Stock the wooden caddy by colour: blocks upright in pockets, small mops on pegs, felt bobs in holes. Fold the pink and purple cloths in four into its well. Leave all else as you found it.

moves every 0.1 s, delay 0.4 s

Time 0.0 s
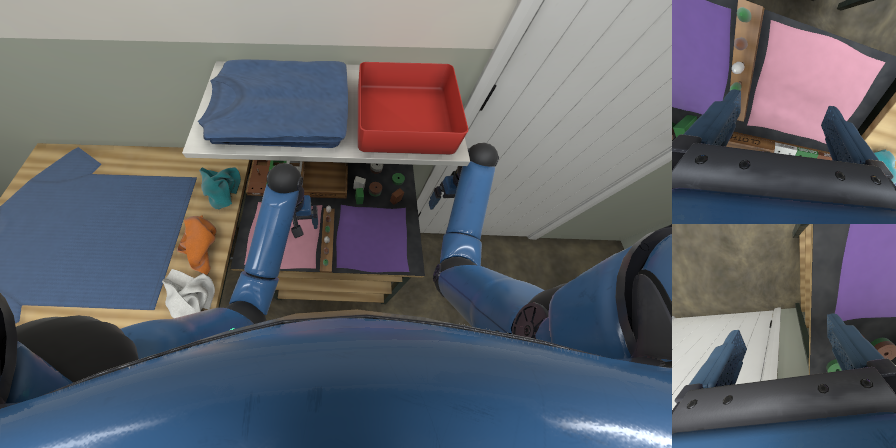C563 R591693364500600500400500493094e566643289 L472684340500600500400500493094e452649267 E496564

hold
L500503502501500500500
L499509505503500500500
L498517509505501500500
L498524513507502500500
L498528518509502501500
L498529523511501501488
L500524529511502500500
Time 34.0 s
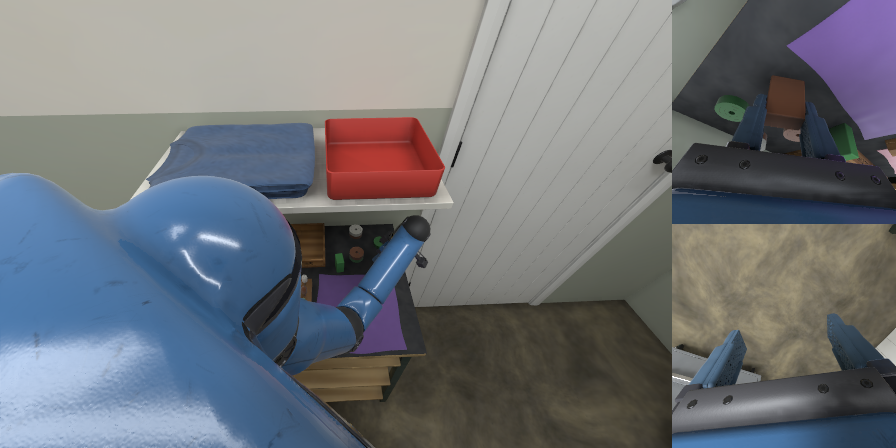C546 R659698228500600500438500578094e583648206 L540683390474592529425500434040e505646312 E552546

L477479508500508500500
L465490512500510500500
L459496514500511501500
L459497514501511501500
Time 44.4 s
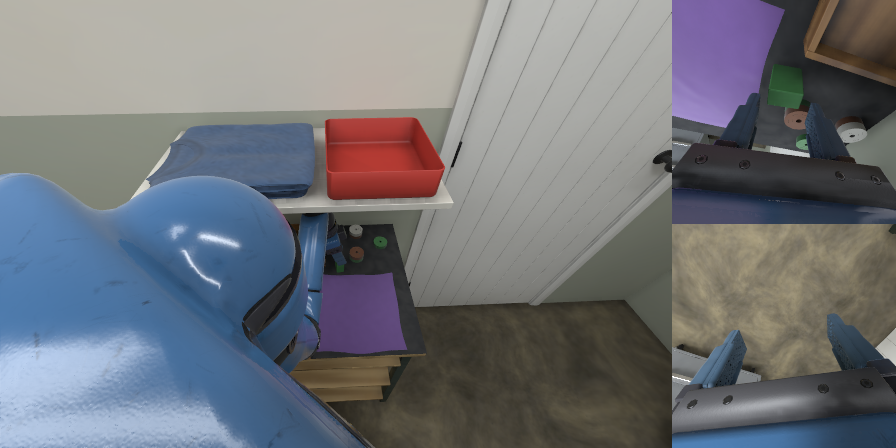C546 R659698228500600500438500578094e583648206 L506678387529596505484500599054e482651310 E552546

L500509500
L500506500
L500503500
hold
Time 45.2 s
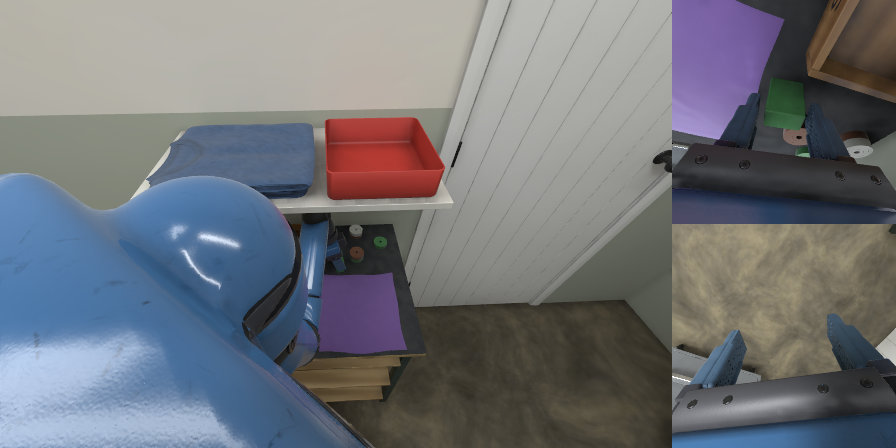C546 R659698228500600500438500578094e583648206 L506685387529596505483500598054e481652307 E552546

hold
hold
hold
L500500500500500500492
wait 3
L499500500500500500492
hold
L500500500500500500492
hold
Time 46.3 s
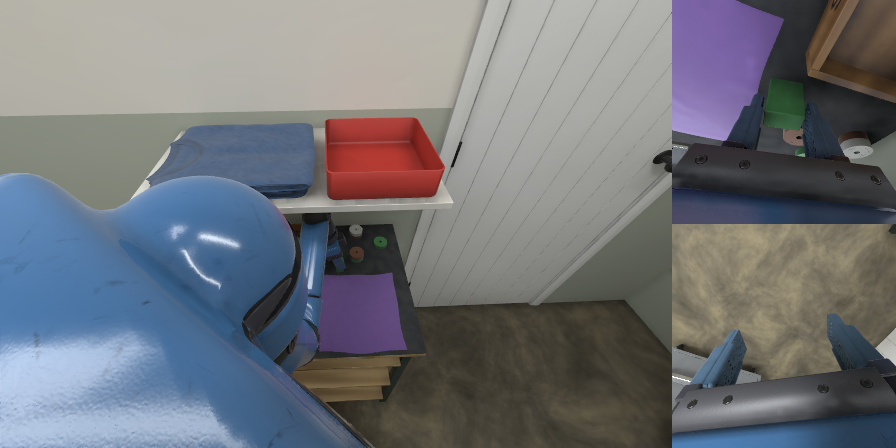C546 R659698228500600500438500578094e583648206 L506685387529596505483500598046e481652307 E552546

hold
hold
hold
hold
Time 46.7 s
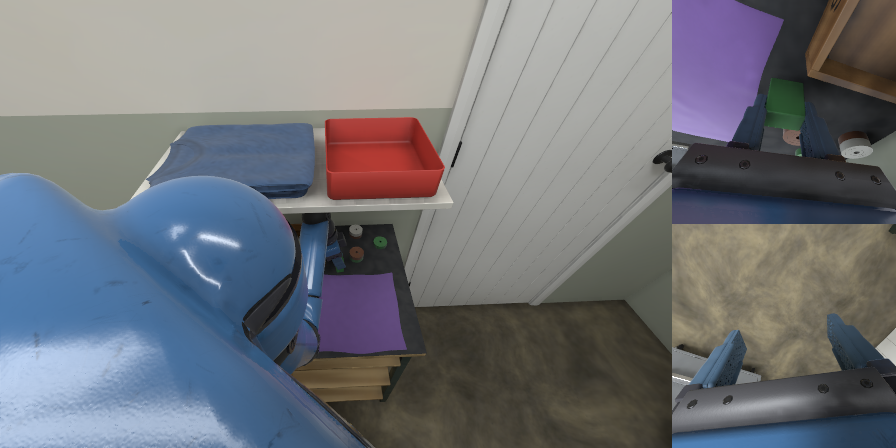C546 R659698229500600500438500578094e583648206 L506685387529596505483500599039e481652307 E552546

L500497500500497500500
L500493501500495500500
L501488502500493500500
L501484502500490500500
L501480502500487500500
L501478503500485500500
L498479505500484500500
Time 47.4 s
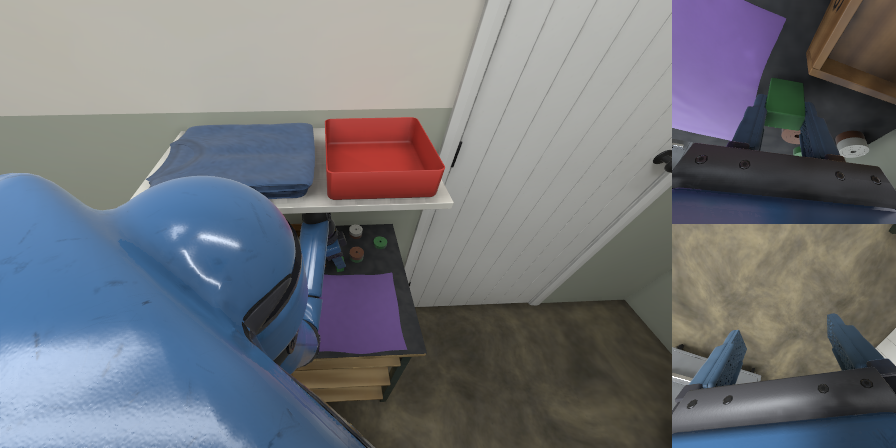C546 R659698228500600500438500578094e583648206 L506683387529596507478500597039e482652308 E552546

L493483507499483500500
L484488510500483500500
L476493513500484500500
L473496515500484500500
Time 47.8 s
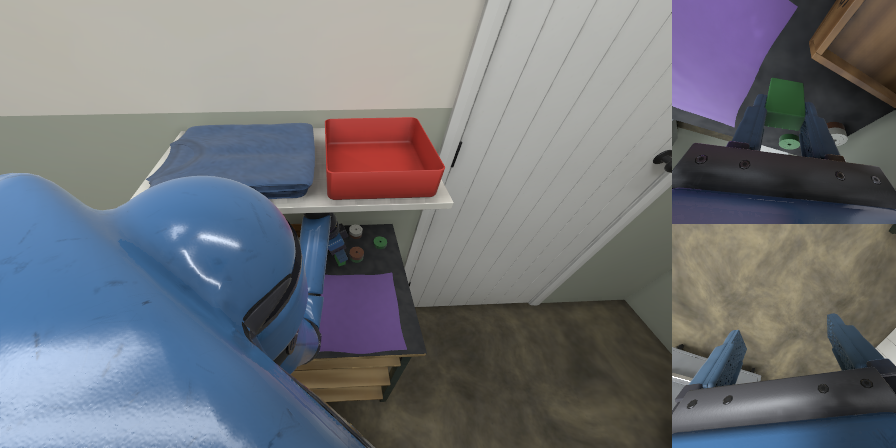C546 R659698228500600500438500578094e583648206 L507674388527596513458500591039e482652309 E552546

L472497516500484500500
L472497515500484500500
L472496515500483500500
L472496515500483500500
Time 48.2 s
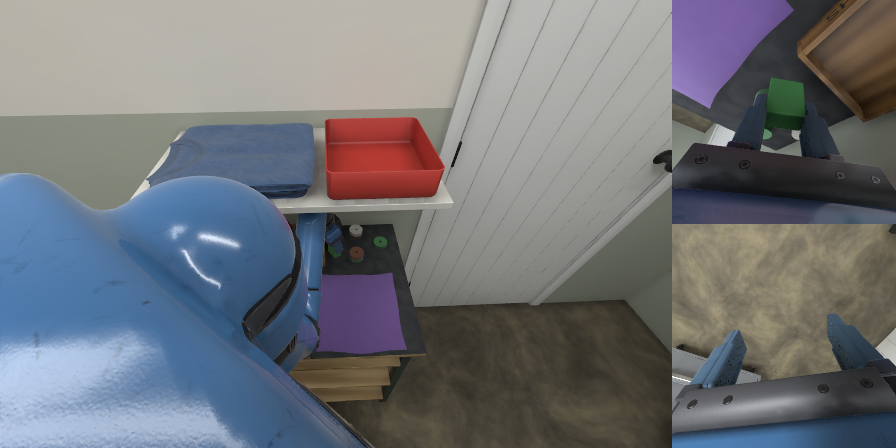C546 R659698228500600500438500578094e583648206 L500670392523596518439500579039e481651311 E552546

L472497515501484500500
L471497515501484501500
L469497515500484501500
L467497517500484500500
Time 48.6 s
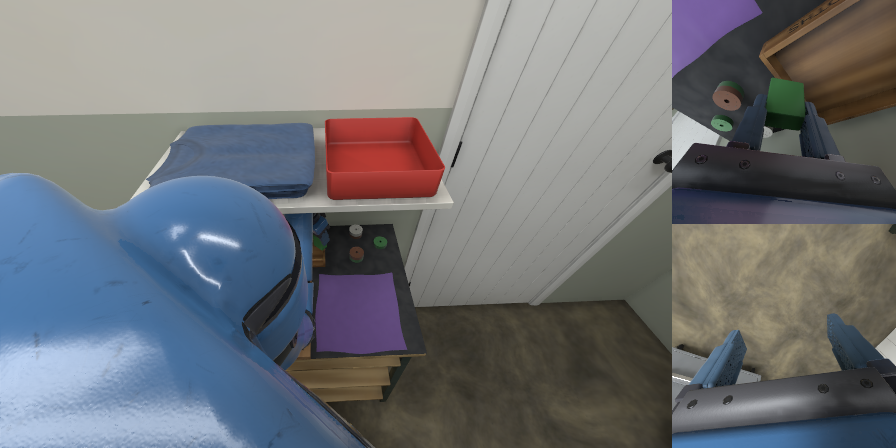C546 R659698228500600500438500578094e583648206 L488669399519596523421501562039e478649315 E552546

L466498518500484500500
L463498518500483500500
L462498518500483500500
L460498519500484501500
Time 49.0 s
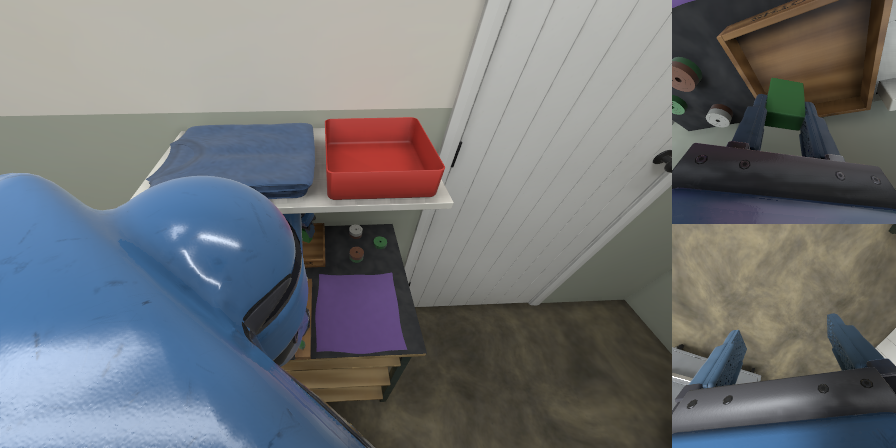C546 R659698228500600500438500578094e583648206 L475668406512596527408500540039e475647319 E552546

L459498518501485501500
L459498514501487500500
L458499510500490500500
L457499505
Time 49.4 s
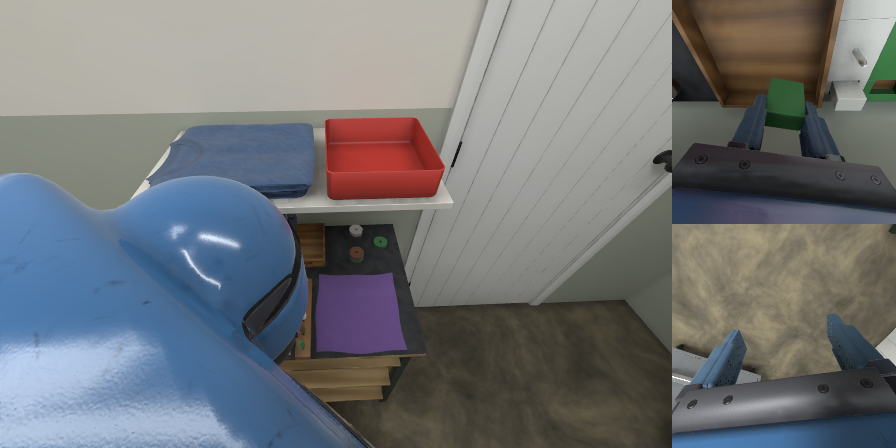C546 R659698228500600500438500578094e583648206 L459667414505596529401501516039e470644325 E552546

L457499502
L463500499
L470501499
L479503499
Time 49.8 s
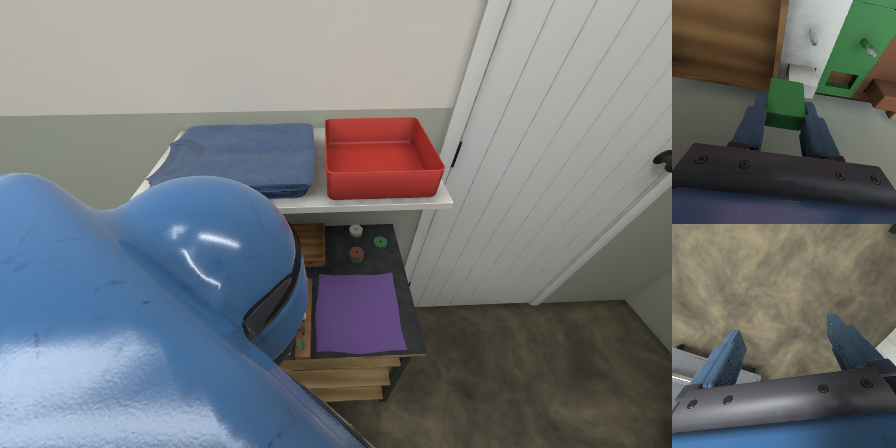C546 R659698228500600500438500578094e583648206 L441667420499596529400501496039e463639332 E552546

L488507499
L494510500
L498511500
L500514499500499500500
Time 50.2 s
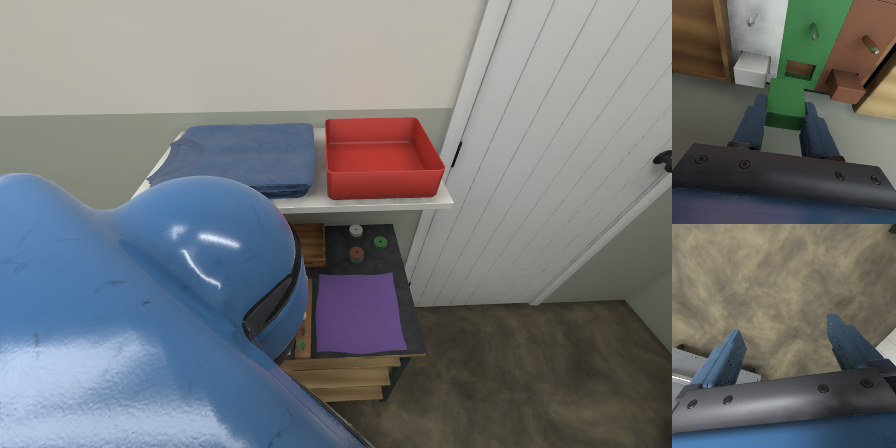C546 R660698228500600500438500578094e583648206 L424668421499596529400500496039e455635334 E552546

L501516499
L501514500
L500511500
L500506500
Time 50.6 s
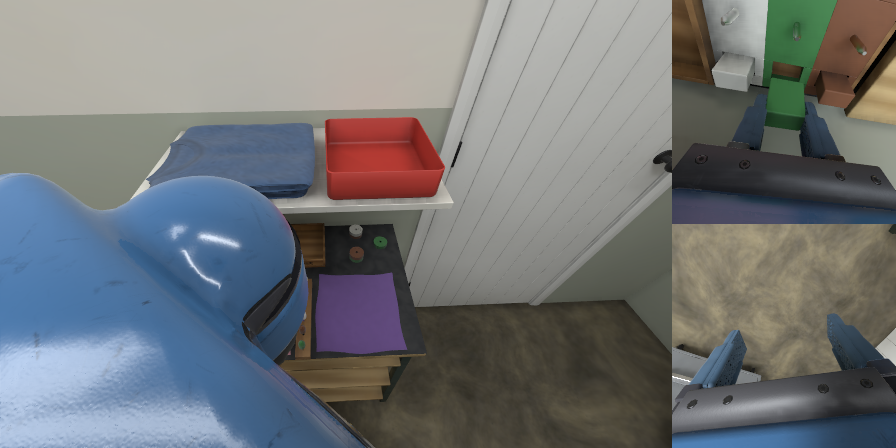C546 R659698228500600500438500578094e583648206 L421672421499596529400500496039e454635333 E552546

hold
hold
L500500500
L500502500
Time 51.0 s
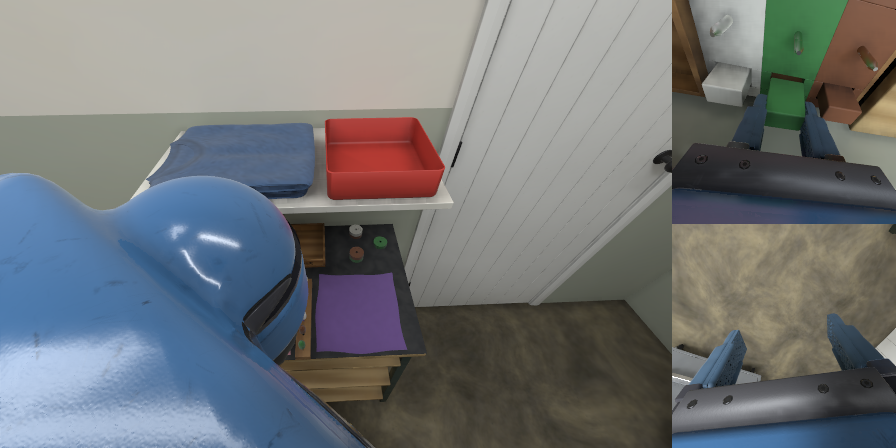C546 R659698228500600500438500578094e583648206 L421678421499596529400500495039e455636332 E552546

L500504500
L500505500
L500506500501501501500
L500506500
L500505500500500500500
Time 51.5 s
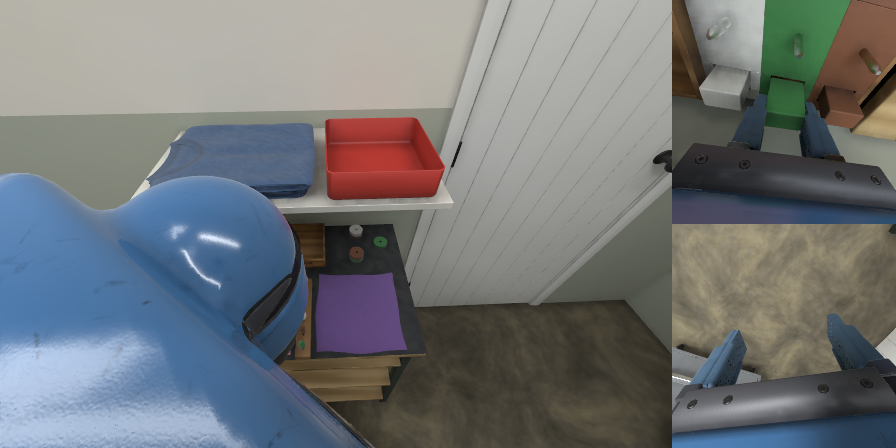C546 R659698228500600500438500578094e583648206 L421679421499596529400500495039e455636332 E552546

L500503500
hold
hold
hold
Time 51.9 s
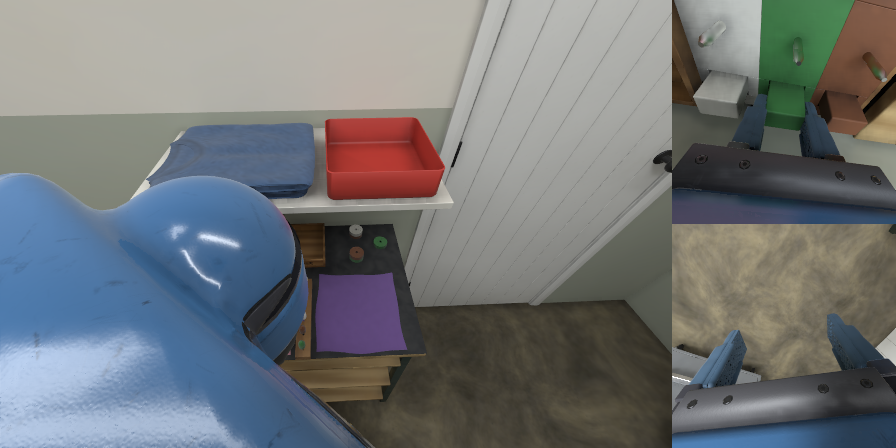C546 R659698228500600500438500578094e583648206 L421682421498595530400500496039e455637331 E552546

L500500499500500500514
L500500499500500500508
hold
hold
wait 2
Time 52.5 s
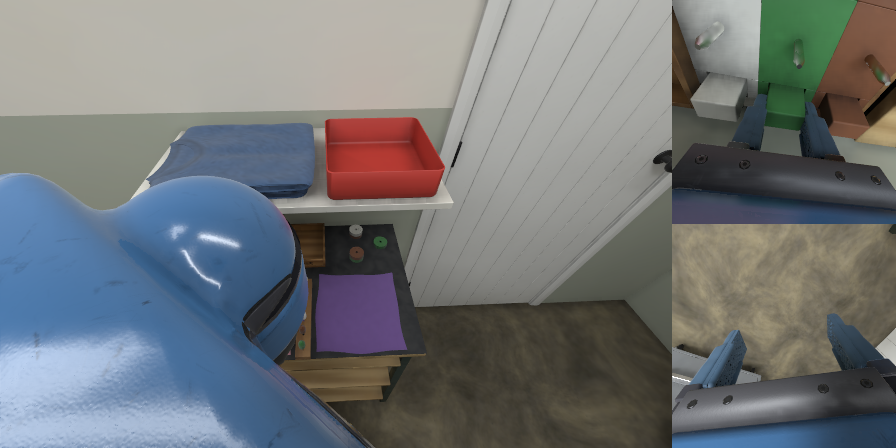C546 R659698228500600500438500578094e583648206 L421683421498596530400500495039e455637331 E552546

hold
hold
hold
L500491498
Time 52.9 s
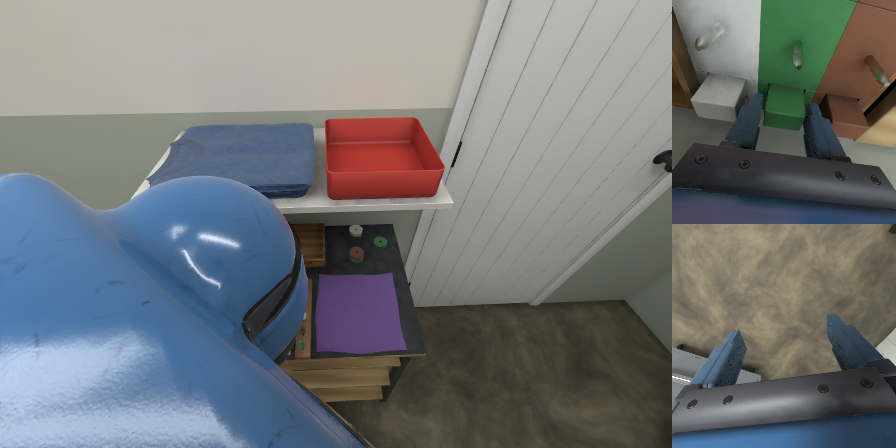C546 R659698228500600500438500578094e583648206 L421683421498596530400500495047e455637331 E552546

L500483496
L500480494
L501481494500500500503
L508487494
L516494494500500500505
L527498494
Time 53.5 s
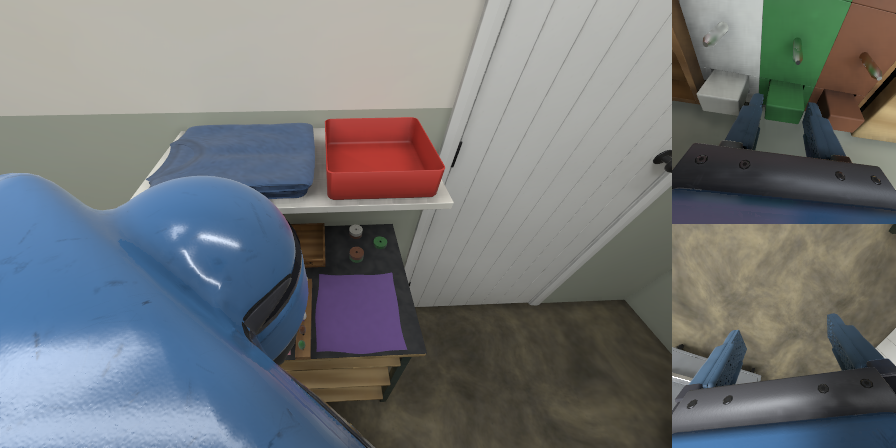C546 R659698228500600500438500578094e583648206 L421679420498596530400500495047e455637331 E552546

L536499494499500500507
L543500495499501500500
L547501496498501500500
L549502497498501500500
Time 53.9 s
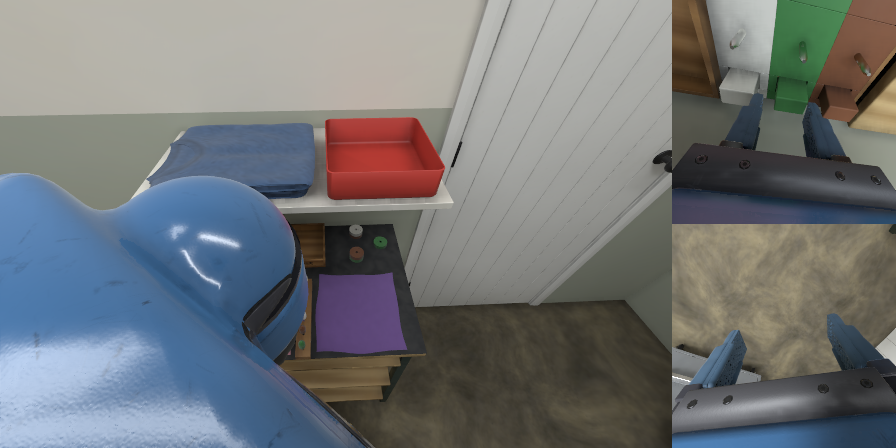C546 R659698229500600500438500578094e583648206 L425674417498595530400500495047e457639329 E552546

L549502498498501499504
L549503497498501499500
L549502498
L549502497499501500500
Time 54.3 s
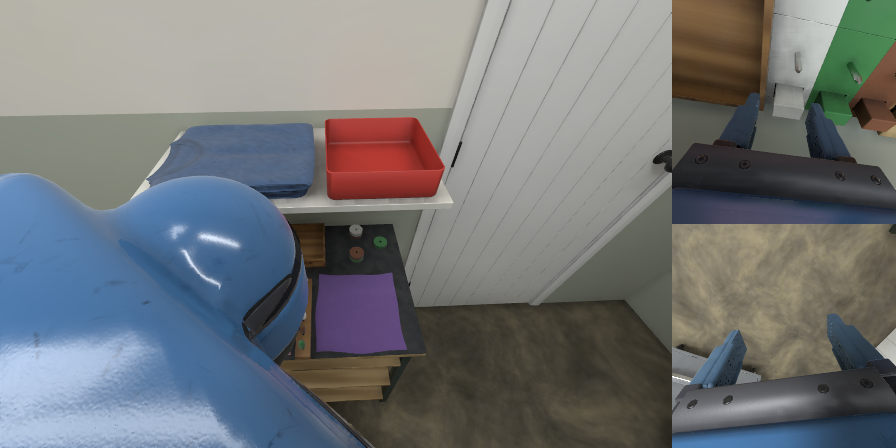C546 R659698228500600500438500578094e583648206 L445674415498596528400499496054e467643325 E552546

L549502497498502500504
L549502498498502499500
L549502498498501499500
L549503498
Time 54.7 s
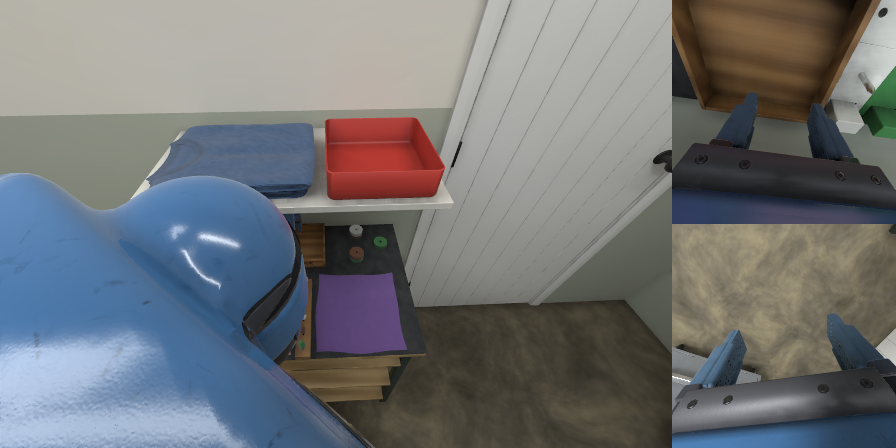C546 R659698228500600500438500578094e583648206 L464675414499596526400500497058e474645324 E552546

L549504498499501500500
L549505499498502500500
L548506500
L548507501499502499500
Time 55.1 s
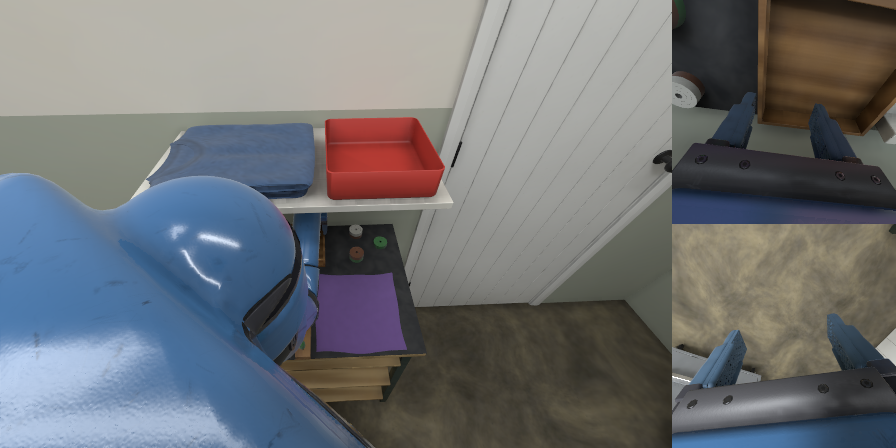C546 R659698229500600500438500578094e583648206 L486676413499597523400500499062e482645324 E552546

L549508501499502499500
L548508501499502500500
L547508501499502500500
L544507502499501499500
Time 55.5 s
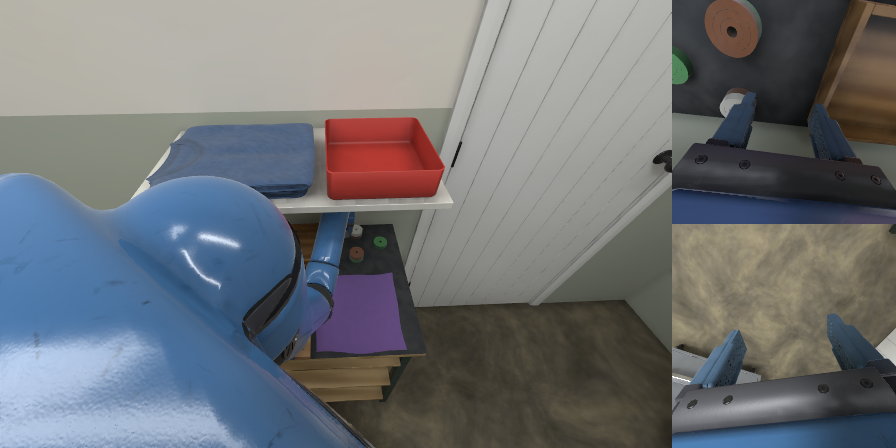C546 R659698229500600500438500578094e583648206 L507678413499598521400499501062e490643326 E552546

L539507502499501499500
L530505501
L521503500
L511501500500501500500
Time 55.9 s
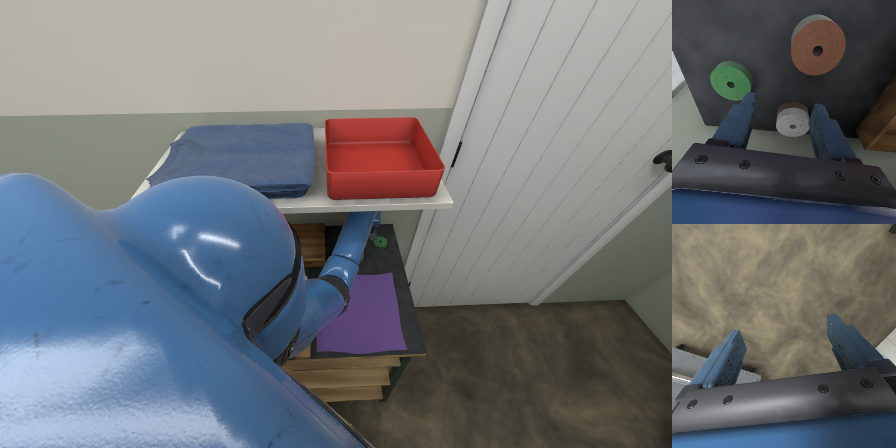C546 R659698228500600500438500578094e583648206 L529682413500598519400499504062e499639329 E552546

hold
hold
hold
hold
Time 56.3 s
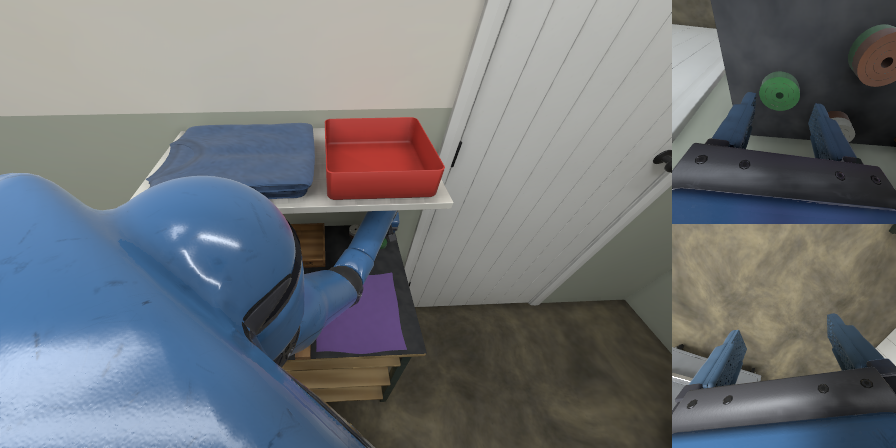C546 R659698228500600500438500578094e583648206 L543685414500598518400500505062e506634332 E552546

L500502500
L500504500
L500505500
L500507500
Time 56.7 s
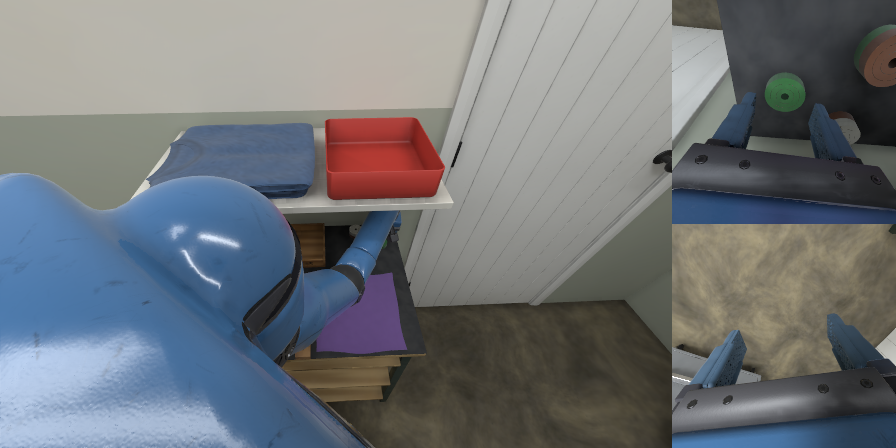C546 R659698228500600500438500578094e583648206 L544685414500598518400499505062e506634332 E552546

L500509500500499499500
L499510499500499499497
L499509500
L500508500
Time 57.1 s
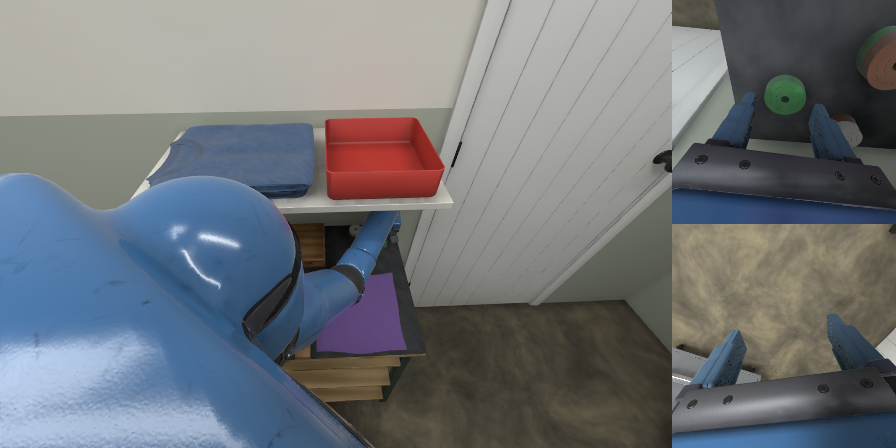C546 R659698228500600500438500578094e583648206 L544687414501598518400500505062e506634332 E552546

L500506500
L500504500
hold
hold
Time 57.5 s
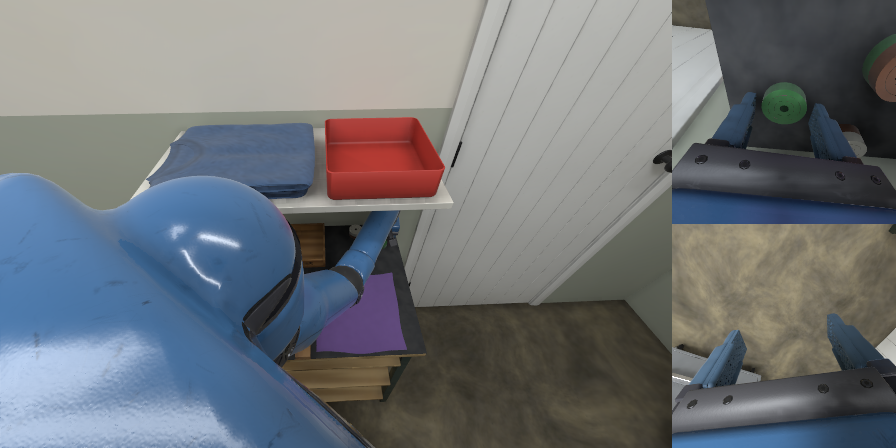C546 R659698228500600500438500578094e583648206 L543691414501598518400500505062e506635332 E552546

L500500499
hold
hold
hold
L500500500499500500496
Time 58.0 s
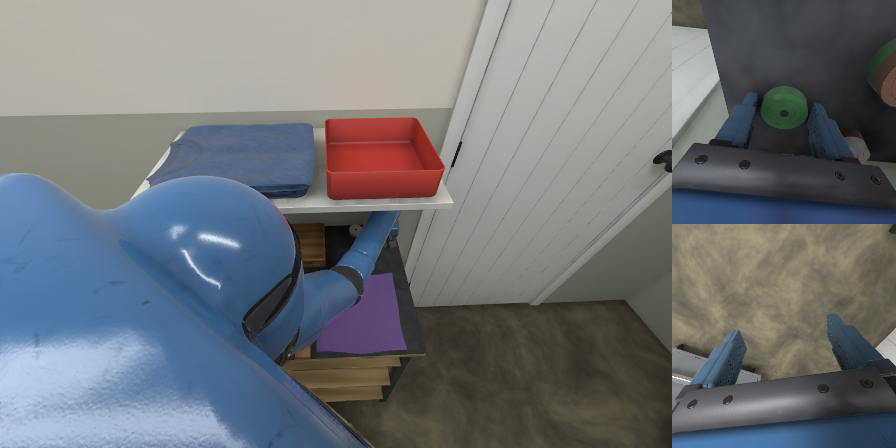C546 R659698228500600500438500578094e583648206 L543692414501598518400500505059e506635332 E552546

hold
L499499500500500500496
hold
L500500500500500500496
L500500500
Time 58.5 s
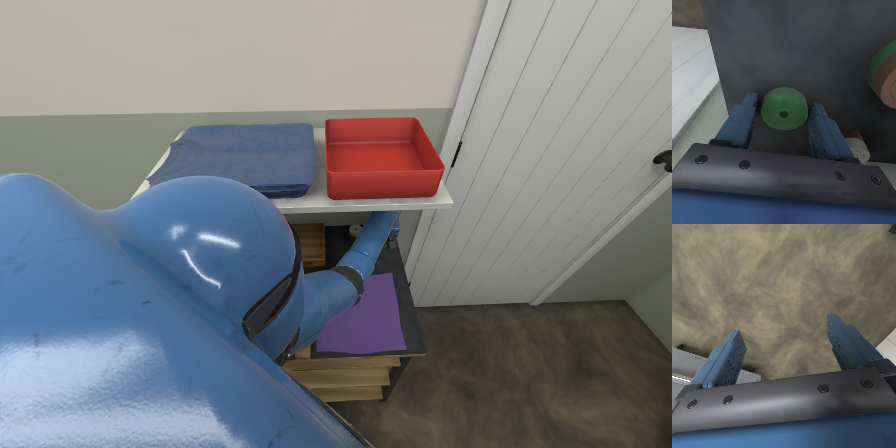C546 R659698228500600500438500578094e583648206 L544693414501598517400500505059e506635332 E552546

L500499500500500500496
hold
L500500500
L500500500500500500496
hold
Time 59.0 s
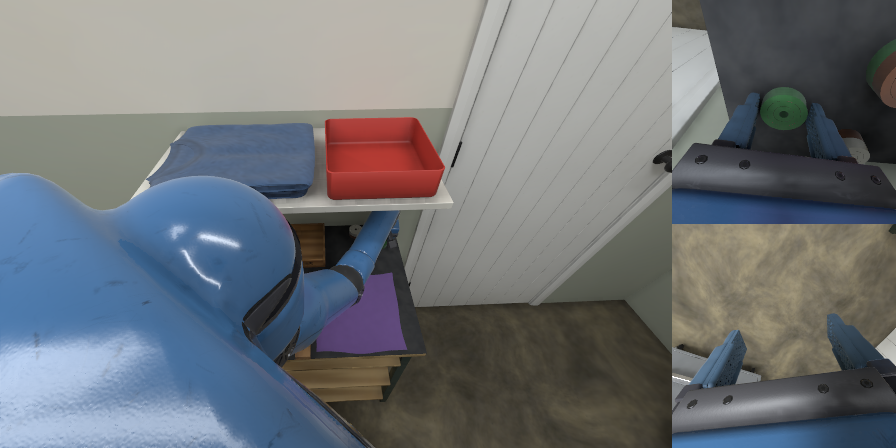C546 R659698229500600500438500578094e583648206 L543693414501598518400500505055e506635332 E552546

hold
L500500500500500500496
hold
L500499500500500500496
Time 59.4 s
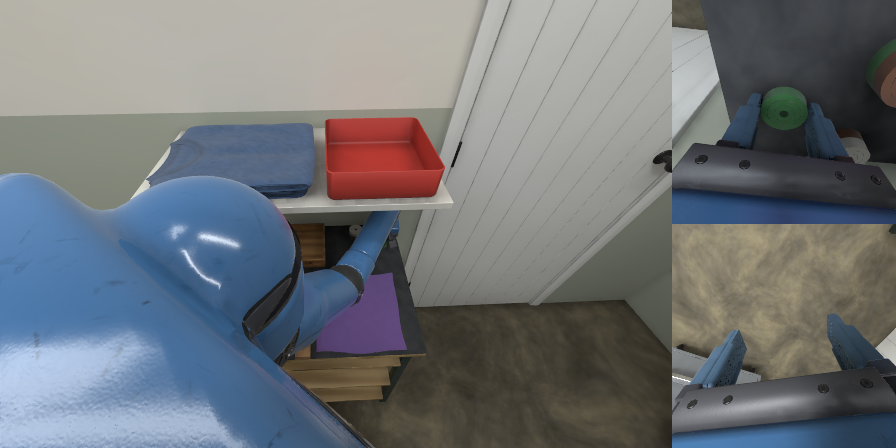C546 R659698228500600500438500578094e583648206 L543693414501598518400500505049e506635332 E552546

L500499500500500500505
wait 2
L500493499
L500486499
L499478500
L495472500
L482474498
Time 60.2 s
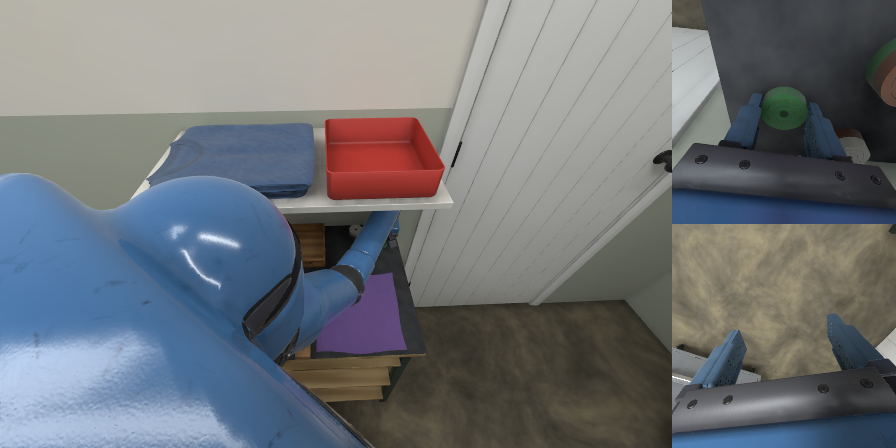C546 R659698228500600500438500578094e583648206 L543692414501598518400500505049e506635332 E552546

L467481495500499500500
L457488494500498500500
L454494494500498500500
L454497494500498500500
